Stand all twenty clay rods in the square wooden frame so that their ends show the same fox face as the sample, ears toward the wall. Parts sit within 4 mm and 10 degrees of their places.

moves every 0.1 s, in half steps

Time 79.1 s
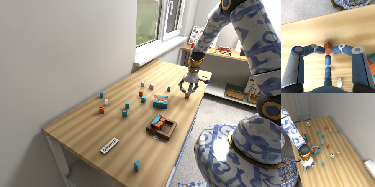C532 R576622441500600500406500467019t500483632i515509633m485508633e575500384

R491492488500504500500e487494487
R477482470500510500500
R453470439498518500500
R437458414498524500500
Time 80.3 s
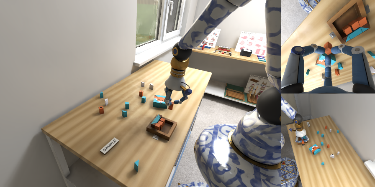C532 R539607391500600501402500518019t500482632i515509633m485508633e570484346

R447514428498522500500
R467516454498514500500
R485510479
hold
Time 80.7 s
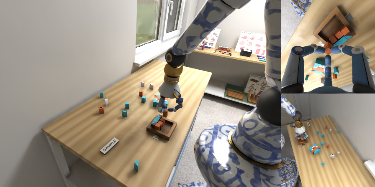C532 R533610382500600500404500527019t500482632i515509633m485508633e566484341

hold
hold
R500502502501500504500
R500506502503502505500
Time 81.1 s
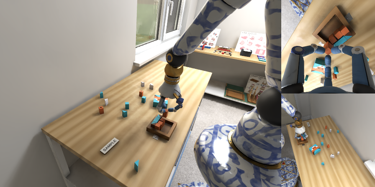C532 R533610382499600500404499527019t500482632i515509633m485508633e566484341

R500512502
R500516500502500502500
R500520492
R503522485
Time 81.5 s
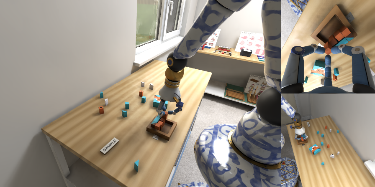C532 R533614381498600502404497528019t500482632i515509633m485508633e565485342

R503522487
R501522496
R496520501
R491516504
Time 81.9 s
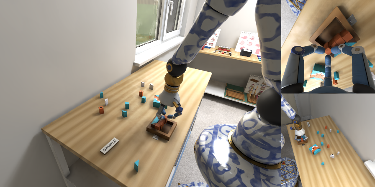C532 R533618380498600502404497528019t500482632i515509633m485508633e561487343

R489508507
R492504508
hold
hold
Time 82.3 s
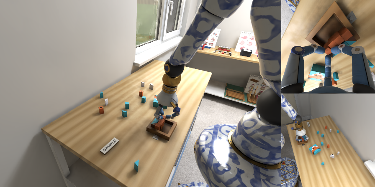C532 R532619381498600502404497528019t500482632i515509633m485508633e559488345

hold
R500500498t500501500i499499499m502499499
Rt500500499i499500500m501500500
Rt500499500i501501500m499501500
R500498500t500498500i502501500m498501500
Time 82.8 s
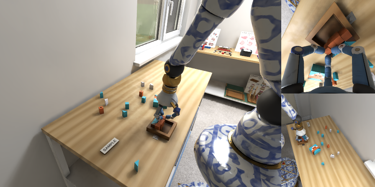C532 R532619381498600502404497528019t500482632i515509633m485509633e559488345

R500494500t500497500i503502500m497502500
R498488502t500493500i506504500m493504500
R493478516
R484470538i504502500
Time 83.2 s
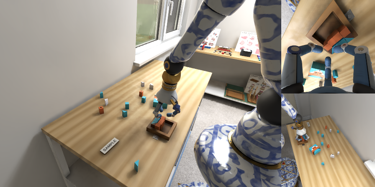C532 R531616383497600502404497528032t500476632i521512633m479512633e561487344

R468464575500496498500
R454464607500494498500t500499501
R448476623500494498500
R449492626500494498500
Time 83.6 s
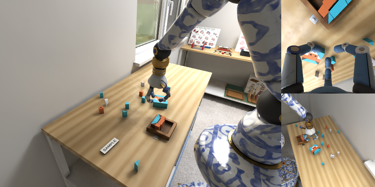C532 R521610405499600501403499524035t500474633i522513633m478513633e556492351

R450506622500494498500e446564570
R448514625500494500500e449574575
R446528625500492502500e455588582
R451540620500492502500
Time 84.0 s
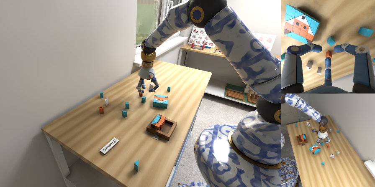C532 R510614431501600499402501519035t500474633i522513633m478513633e545508368

R463540588
R476532555500498502500
R487518525
R496508509
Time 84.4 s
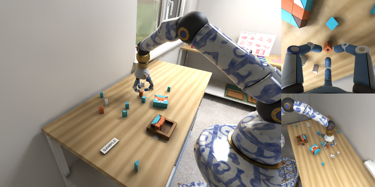C532 R506620442500600499401501517035t500474633i522513633m478513633e541522378

hold
hold
R500508500502500500500t500504500i497498500m503498500
R500514500t500506500i495497500m505497500
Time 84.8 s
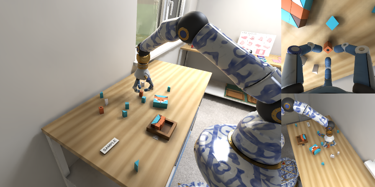C532 R506621442500600500401500517032t500476633i521512633m479512633e541522378

hold
Rt500504500i495497500m505497500
Rt500503500i495497500m505497500
Rt500503500i495497500m505497500
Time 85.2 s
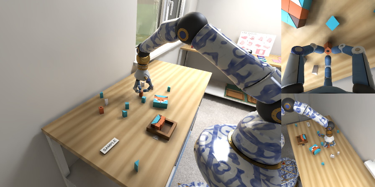C532 R506621442500600500401500517020t500481633i515509633m485509633e541522378

Rt500504500i495497500m505497500
Rt500500499i499500499m501500499
Rt500501498i497498497m504498497
R500502500
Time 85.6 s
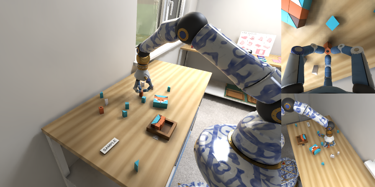C532 R506622442500600500401500517018t500481633i514508633m485508633e541522378

hold
Ri497499498m503499498
R500492500
R502482500
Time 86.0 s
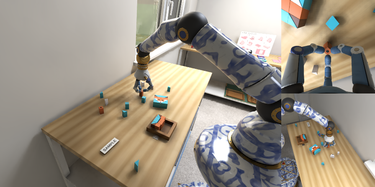C532 R506621442500600500401500517018t500481633i514508633m485508633e541522378

R500468500
R501458496
R506448482
R512446464
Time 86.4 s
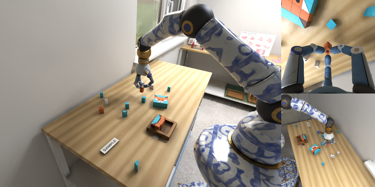C532 R507612439500600500401500517018t500481633i514508633m485508633e543517376

R525458429500502500500
R538474397500504500500
R542488380500506498500
R543496375500506498500
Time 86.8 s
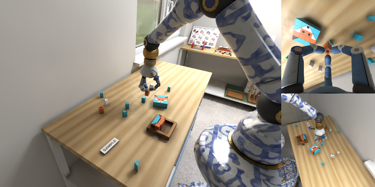C532 R514607418500600501402499520018t500481632i514508633m485508633e549501362

R544500377498504498500e536442424
R544500377498504498500
R544500377498506498500
R544500377
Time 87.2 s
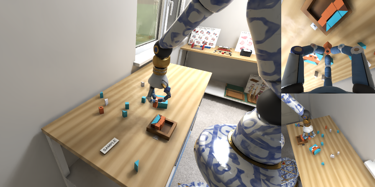C532 R524607393499600501403499524018t500481632i514508633m485508633e558489347

R544502379498504498500
R543508382498506498500
R533514410
R520516442
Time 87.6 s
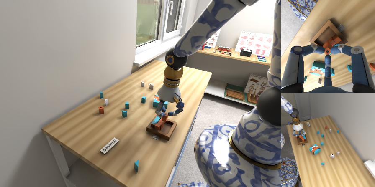C532 R531609372499600501404499526018t500481632i514508633m485508633e569483337

R508510473
R504504491500502498500
hold
hold
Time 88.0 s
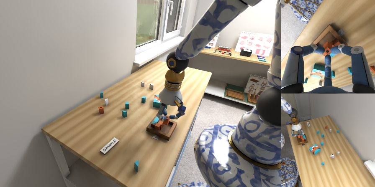C532 R532610370500600501404500527018t500481632i514508633m485508633e570483336

R498502500500498500500
R496506499500496502500
R498512498
R500518500
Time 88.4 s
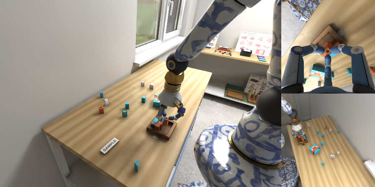C532 R532612370500600501403499526018t500481632i514508633m485508633e568483337

R500526500
R498534500
R498532502
R497526503
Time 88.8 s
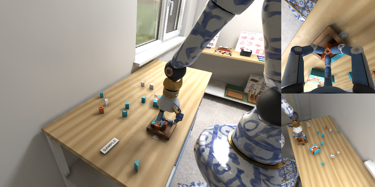C532 R531618370500600501403500526018t500481632i514508633m485508633e563486339

R495514503
R495504503
Rt500501500
R498500500m504498497
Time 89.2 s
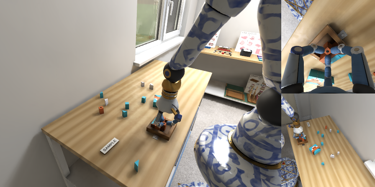C532 R531619370500600501403499525018t500481633i514508633m485508633e560487340

hold
hold
R502500500502502500500m503499498
R502500500502502502500t500501500i499500500m501500500
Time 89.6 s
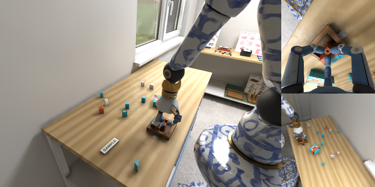C532 R531619370500600502403499526019t500481633i514508633m485508633e560487339

Rt500499500i501500500m499500500
Rt500498500i501501500m499501500
R500496500t500497500i502501500m498501500
R498488500i504503500m497502500
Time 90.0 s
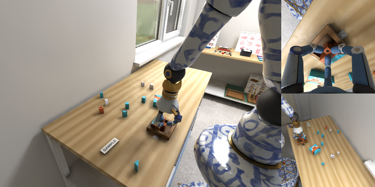C532 R531619370499600502404498526022t500479633i516508633m484508633e561487339

R486478509t500499500m497502500
R468470522i502502500
R437464539500502500500m499501500
R412462555e464520502
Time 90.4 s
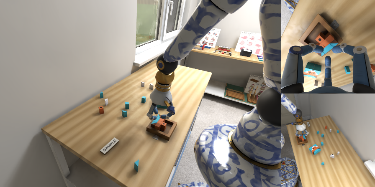C532 R521612376499600502404498527026t500478633i518510633m481510633e561487339

R397474562500502502500e445532510
R396490565503502503500
R396500565503504503500
R396500567501504504500
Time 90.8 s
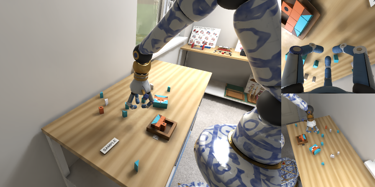C532 R499610389498600503404498529026t500478633i518510633m481510633e548495342

R396502565
R396502565501502506500
R396506565501504506500
R396512565501504506500
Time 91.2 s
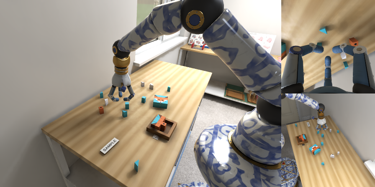C532 R477611403497600503405496531026t500478633i518510633m481510633e535510351

R396528567
R400540566501502506500
R423542550
R451534530501502504500
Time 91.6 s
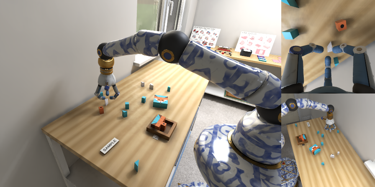C532 R459618414496600503405495532026t500478633i518510633m481510633e526534364

R476518514
hold
hold
R500500500
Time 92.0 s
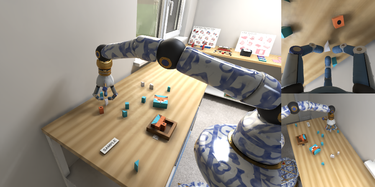C532 R457619415495600503406494533026t500478633i518510633m481510633e525540367

R500502500500500502500t500504500i497498500m503499500
R500510500t500506500i495497500m505498500
R500516500500500502500
R500512500t500505500i495497500m505497500
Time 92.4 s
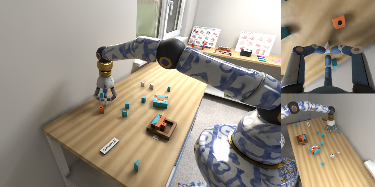C532 R457622415494600503406493533017t500484633i514508633m486509633e525540366

Rt500504500i495497500m505497500
Rt500504500i495497500m505497500
Rt500505499i495497499m505497499
Rt500505499i495497499m505497499
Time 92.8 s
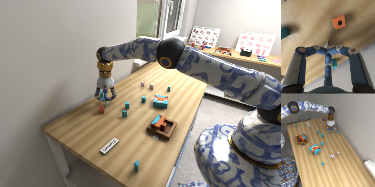C532 R457622415493600503406493533007t500488633i509506633m490506634e525540366

Rt500501499i498499499m502499499
Ri498499498m502498498
hold
hold
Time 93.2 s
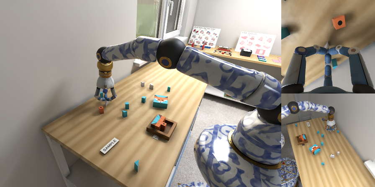C532 R457622415494600503406493533007t500488633i509505633m490505633e525540366

Rm502499498
hold
R502500500500502500500
R514492491500506500500
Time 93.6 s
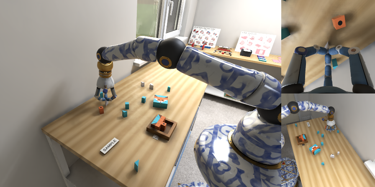C532 R458622415494600503406493534007t500488633i509506633m490506633e525540366

R530482479500512500500e504442464
R560466456500524500500e515402439
R586456437498534498500e532380425
R601446428498540498500
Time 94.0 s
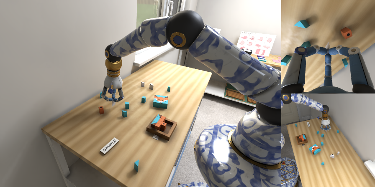C532 R472615405494600504414492551007t500488633i509506633m490506633e529521355

R601446430498540498500
R603458428499542496500
R603474428499542496500
R601488428497540497500
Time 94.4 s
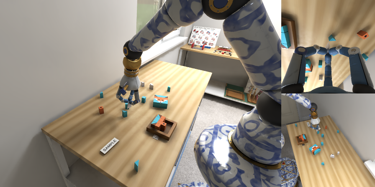C532 R493607390495600506433492574007t500488633i509506633m490506633e541500340

R601494430497540497500
R601498430499540496500e557456446
R601500428499540496500
R601504428499542496500
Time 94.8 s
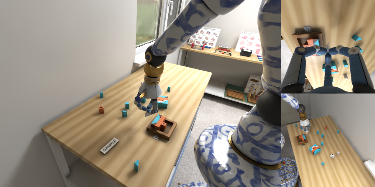C532 R515607375497600506457493590007t500488633i509506633m490506633e555489330

R596508433499540496500
R572512449499530496500
R546514467500518498500
R521510485500510498500
